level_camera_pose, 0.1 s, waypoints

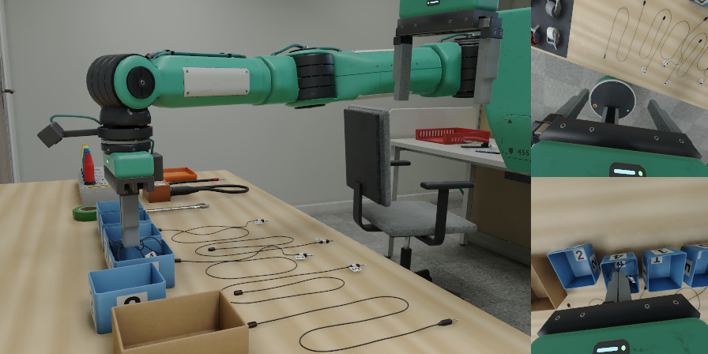R -183 211 620, 0 100 0, -44 0 90, 0. L 220 11 607, 0 100 0, -54 0 84, 110. Camera 1082, 0 20 98, 100 -1 0
R454553405500600500456500590000 L555503402500600500446500584110

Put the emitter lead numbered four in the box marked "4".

R455558407500600500456500590000
